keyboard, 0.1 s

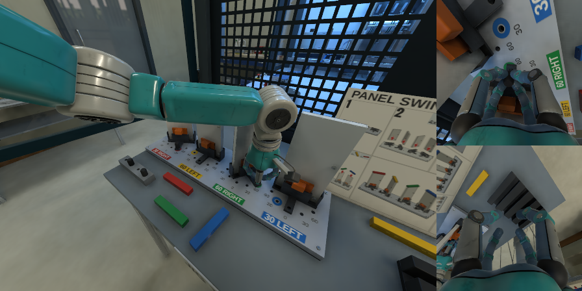R 411 157 17, 0 100 0, -60 0 -80, 36, tips 0 -24 123, 25 0 123, 0 25 123, -25 0 123. L 116 319 283, 7 99 12, -34 13 -93, 11, tips 0 12 122, 12 0 122, 0 -12 122, -12 0 122. Base. Head 25 37. Camera 374, 0 60 80, 100 0 0

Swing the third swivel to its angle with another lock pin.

L> x10
